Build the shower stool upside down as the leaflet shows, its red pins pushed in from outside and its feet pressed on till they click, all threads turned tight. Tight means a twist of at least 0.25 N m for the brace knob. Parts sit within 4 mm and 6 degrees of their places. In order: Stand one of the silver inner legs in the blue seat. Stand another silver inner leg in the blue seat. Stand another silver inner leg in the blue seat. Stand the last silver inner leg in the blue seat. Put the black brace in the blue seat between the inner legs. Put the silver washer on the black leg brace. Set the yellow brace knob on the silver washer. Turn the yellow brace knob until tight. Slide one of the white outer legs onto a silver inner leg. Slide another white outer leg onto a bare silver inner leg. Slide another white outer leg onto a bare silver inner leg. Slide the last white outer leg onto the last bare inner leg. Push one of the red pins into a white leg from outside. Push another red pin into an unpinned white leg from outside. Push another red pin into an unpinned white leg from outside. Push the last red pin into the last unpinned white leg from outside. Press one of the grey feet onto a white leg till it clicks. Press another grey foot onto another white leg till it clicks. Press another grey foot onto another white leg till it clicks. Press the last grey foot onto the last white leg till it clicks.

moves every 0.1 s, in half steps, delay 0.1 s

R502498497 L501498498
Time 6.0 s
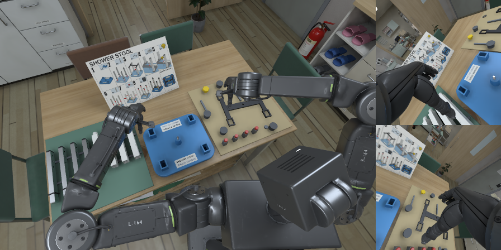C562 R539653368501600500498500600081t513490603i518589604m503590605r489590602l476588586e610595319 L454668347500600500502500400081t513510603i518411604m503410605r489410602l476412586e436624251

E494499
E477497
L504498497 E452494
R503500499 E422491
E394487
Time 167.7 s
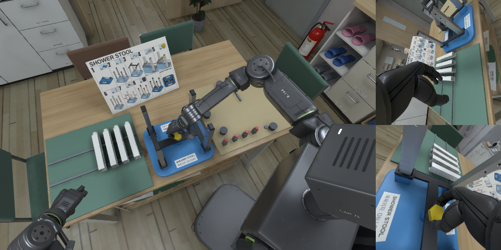C562 R488710350517598493407518532031t506518604i521559605m506564605r492534550l482534544e564632377 L407675273468594513461499408035t513484605i520437606m505437606r492466556l482467550e463647199

R509500511503654500500e429486455 Le500498503
R512500508503654497500t519533487m497479493e411452436
R515500509503652497500t523534486r500501499e410452429
R515498506502616496500t527534486m495479493e437472445
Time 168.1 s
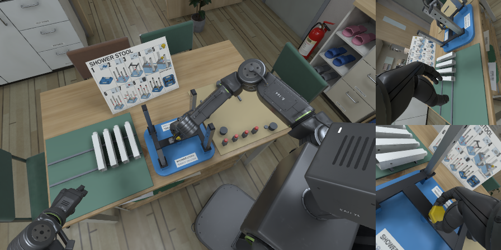C562 R487711351505598483465518592028t497520602i520557605m510565605r492535548l482535543e552627369 L407675274467594512461499408035t513484605i520437606m505437606r492466556l482467550e464646199

R511498501503568497500m496478492
Ri495484495m498481493r499501499
R504498499
Ri494483494
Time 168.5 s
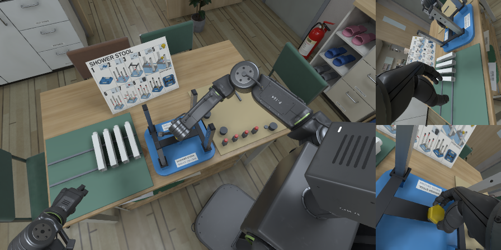C562 R488711352498599483502517599025t495522601i523558605m505562605r492536547l482535543e548626365 L407675274467594512461499408035t513484605i520437606m505437606r492466556l482467550e464647199

Rt525528491i495484494m499484494
Rt512511499i497494498m500493498
R504496499t500499500i500501500m501500500
R506494498i500502500m500501500
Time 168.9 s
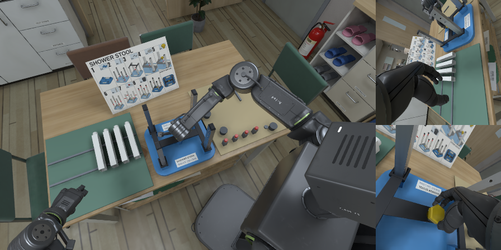C562 R488711351498599484503516599025t493522600i524558605m505563605r491536547l482535543e548626365 L407675274467594512461499408035t513484605i520437606m505437606r492466556l482467550e464646199

Rt502497500i499502500m500501500
R504496499499504498500t502497500i499502500m499501500
R506496501t502494501i499504500m500503500r500500501
R506484501t509487503i497510501m500510500l500499501e496488495
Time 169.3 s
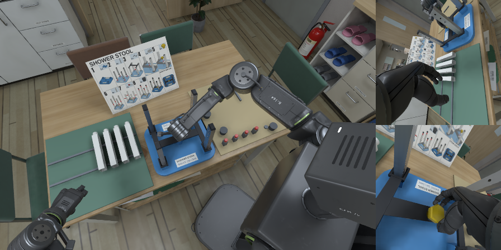C562 R488710351499599483504517598032t494519600i525561605m505566605r491536547l482535543e548626365 L407675274467594513461499408035t513484605i520437606m505437606r492466556l482467550e464646199

R506466501t514486503i497513500m500513500r500498505l500498505e501464494
R504442499498494501500t513492503i495510500m500507500r500499503l500499503e511450501
R506426501494488502500t509498501i498502500m501500500r500499505e528454516
R514432501486480509500t505501501m500496500r500499504l501499502
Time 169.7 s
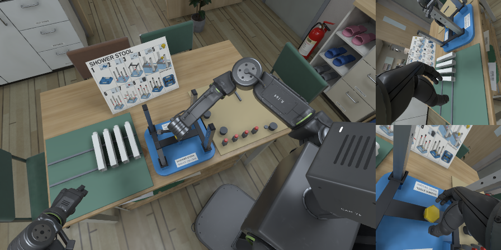C562 R489702351498598482502518598056t509506604i520574605m505576605r491535551l481533546e549619365 L407675274467594513461499408035t513484605i520437606m505437606r492466556l482467550e464646199

R524450504476474512500m500495500l501499503
R536476506470472517500t502500500m500497500r500500502
R546496509464474519500
R557512510461478522500r500500501l500500501
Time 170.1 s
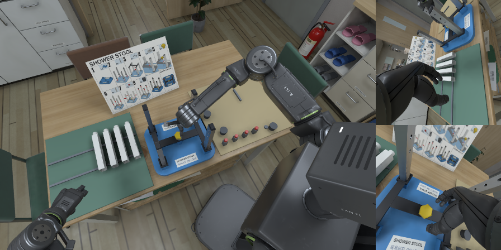C562 R494696351494594466485532593052t512507604i520572606m505572605r491534555l482532549e563617374 L407675274467594513461499408035t513484605i520437606m505437606r492466556l482467550e464646199

R566522511459482523500
R582532515462486526500e630542551
R599542520463490528500e646550543
R617546526467496529500e665554531
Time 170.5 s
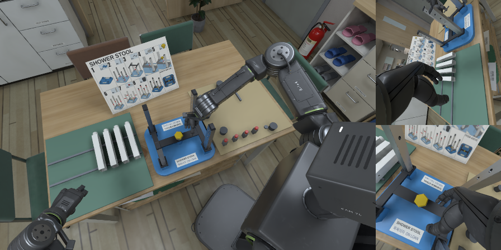C562 R506701353485582445470549582052t512507604i520572606m505572605r491534556l482532550e585624384 L407675274468594513461499408035t513484605i520437606m505437606r492466556l482467550e464646199

R629548528474502529500e678558515
R635544532484506528500e682552495
R639540534495510525500e685554470
R637530538505512522500
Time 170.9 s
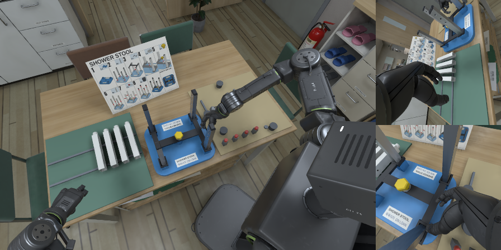C562 R525707358472572437463553577052t512507604i520572606m505572605r491534556l482532550e608631386 L407675274467594513461499408035t513484605i520437606m505437606r492466556l482467550e464646199

R638522542514516520500
R638514545522516518500
R636506546528516516500
R633496549536514512500
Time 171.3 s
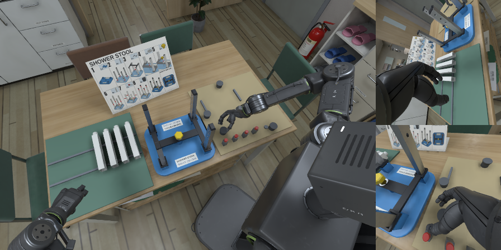C562 R551711366457574448465539585052t512507604i520572606m505572605r491534556l482532550e646637371 L407674274467594513461499408035t513484605i520437606m505437606r492466556l482467550e464646199

R628486553539512510500e626492379
R622478555543508506500
R615470555545504504500
R607464555548498502500
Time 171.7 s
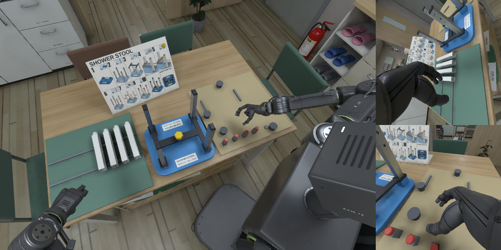C562 R572708376450582470469515594052t512507604i520572606m505572605r491534556l482532550e666635350 L407674274467594513461499408035t513484605i520437606m505437606r492466556l482467550e463646199

R598458557548494499500
R588452557547486498500
R580448556545482494500
R568446555541476493500
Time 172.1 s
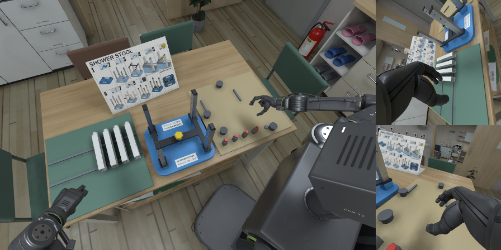C562 R588701387452588491462489592052t512507604i520572606m505572605r491534556l482532550e672627336 L407674274467594513461499408035t513484605i520437606m505437606r492466556l482467550e463646200

R560444554536472491500
R552444551534468488500
R545444549530464486500
R535444546526462484500
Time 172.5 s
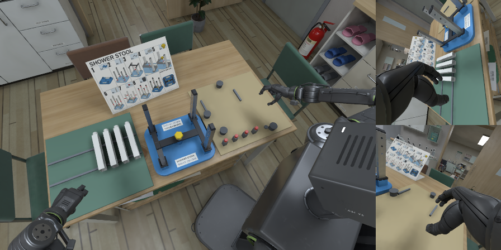C562 R598691396459591502445474579052t512507604i520572606m505572605r491534556l482532550e671614335 L407675274467594512461499408035t513484605i520437606m505437606r492466556l482467550e463646200

R531444544523460484500
R523448541517460483500
R520450538514458483500
R516452536513458481500
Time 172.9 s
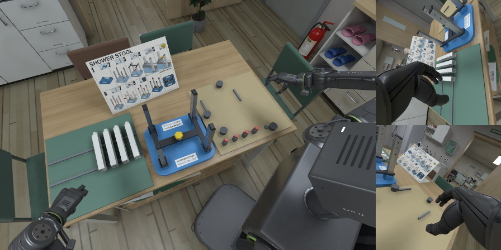C562 R602683403467594504428472563052t512507604i520572606m505572605r491534556l482532550e666604338 L407675274467594512461499408035t513484605i520437606m505437606r492466556l482467550e463646200

R515452534512458480500
R514454533509458480500
R513454531508456481500e466476531
R513456531505456481500e467484532
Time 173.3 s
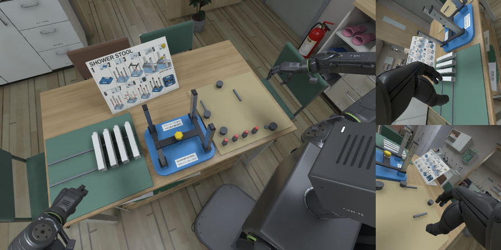C562 R606675410479598503409480537052t512507604i520572606m505572605r491534556l482532550e657594345 L407675274467594512461499408035t513484605i520437606m505437606r492466556l482467550e463646199

R513458531503456479500
R514460530502458477500
R514460530501460479500
R517464527500464482500
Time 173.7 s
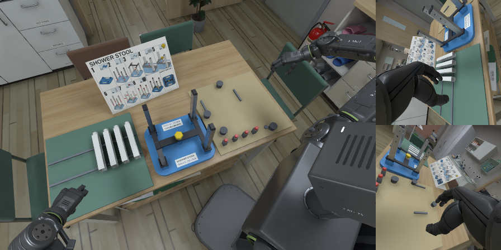C562 R608668415490599501402490515052t512507604i520572606m505572605r491534556l482532550e652593350 L407674274467594512461499408035t513484605i520437606m505437606r492466556l482467550e463647199

R520468525500470484500
R522476521501478489500
R520482518499486493500
R513488510500492497500
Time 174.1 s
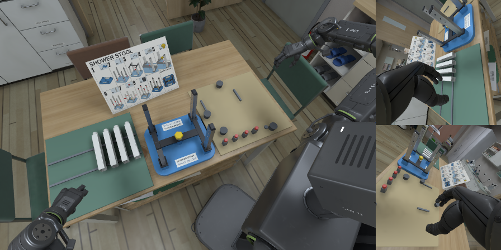C562 R612663420499600500400499497052t512507604i520572606m505572605r491534556l482532550e647593355 L407674274467594512461499408035t513484605i520437606m505437606r492466556l482467550e463646199

R509494505500496497500
hold
hold
hold
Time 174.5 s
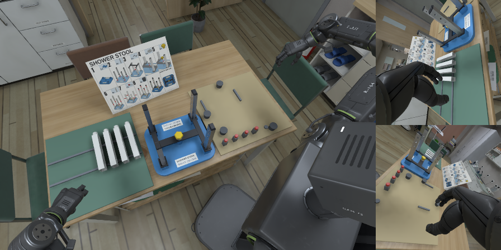C562 R613662420500600500400500495052t512507604i520572606m505572605r491534556l482532550e647593356 L407674274467594512461499408035t513484605i520437606m505437606r492466556l482467550e463646199

hold
hold
R499498496
hold
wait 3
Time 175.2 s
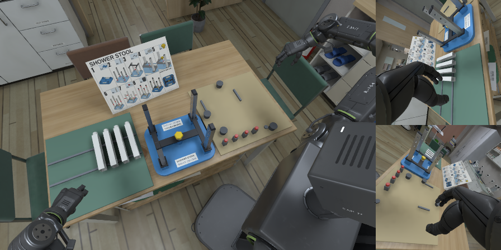C562 R613662420500600500400500495052t512507604i520572606m505572605r491534556l482532550e647593356 L407674274467594512461499408035t513484605i520437606m505437606r492466556l482467550e463646199

B500504496
B501511486
B503521474
B504531462
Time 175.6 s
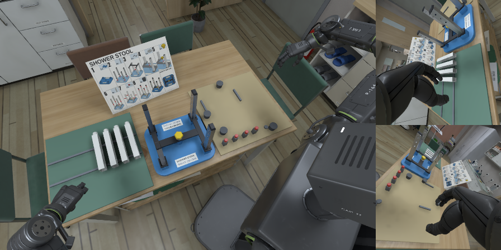C562 R616663416500600500400500499052t512507604i520572606m505572605r491534556l482532550e647593350 L406674278468594513458498409035t513484605i520437606m505437606r492466556l482467550e458647201

B505540452
B506548442
B508554434
B509560428
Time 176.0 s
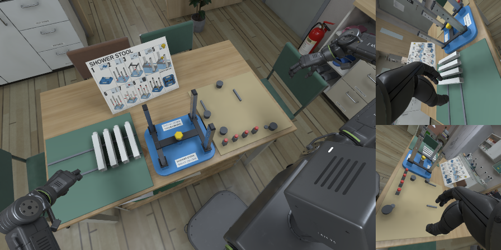C562 R626662395500600500401500515052t512507604i520572606m505572605r491534556l482532550e647593326 L396674293470594519444499417035t513484605i520437606m505437606r492466556l482467550e436647209

B510564423
B511566419
B512567418
B511566419
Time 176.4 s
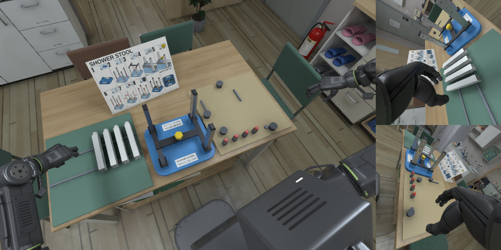C562 R635662364500600500407500537052t512507604i520572606m505572605r491534556l482532550e639593292 L388674317475594525426499432035t513484605i520437606m505437606r492466556l482467550e408647226

B510564421
B510561425
B509556432
B507550440
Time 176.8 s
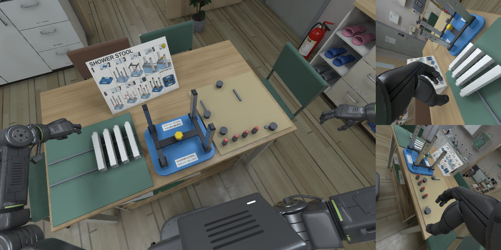C562 R637662333500600500417500557052t512507604i520572606m505572605r491534556l482532550e626593262 L385675341482594530413499450035t513484605i520437606m505437606r492466556l482467550e385647248

B505542448
B504534458
B503525470
B502515482
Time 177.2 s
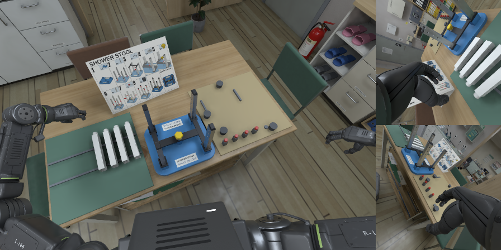C562 R634662315500600500425500566052t512507604i520572606m505572605r491534556l482532550e615593246 L385675354486594532408499461035t513484605i520437606m505437606r492466556l482467550e374646262

hold
hold
hold
hold
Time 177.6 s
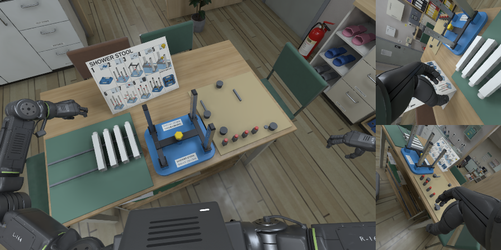C562 R635662314500600500426500567052t512507604i520572606m505572605r491534556l482532550e613593244 L387674356486594532407499463035t513484605i520437606m505437606r492466556l482467550e373646264

hold
hold
hold
hold
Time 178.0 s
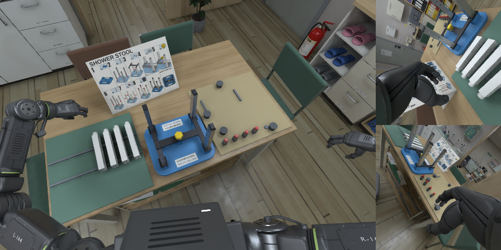C562 R635662314500600500426500567052t512507604i520572606m505572605r491534556l482532550e614593244 L386675356486594532407499462035t513484605i520437606m505437606r492466556l482467550e373646264

L514512503496500496500
L529530509493502491500t500502500i500498500m500498500
L553560515485502485500
L570584519480502480500
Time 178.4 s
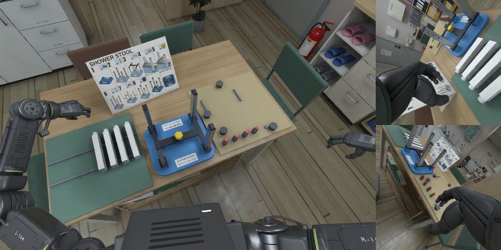C562 R635662314500600500426500567052t512507604i520572606m505572605r491534556l482532550e613593244 L389677357489595529407501463037t513485605i520436606m505436606r492466556l482467550e374647265

L587598517474502479500
L593598511470500479500
L602592508468500483500
L606586506465500487500e553528557
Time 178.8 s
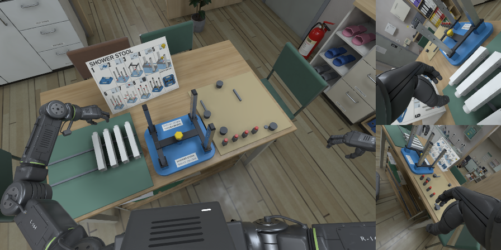C562 R635662314500600500426500567052t512507604i520572606m505572605r491534556l482532550e613593244 L407696360502599511407506463039t513486605i520435606m505435606r492466556l482467550e382657275

L602582506463500492500e558516566
L592574507464500496500e562510564
L568560507470500499500e557506556
L544542504480500500500e544502544
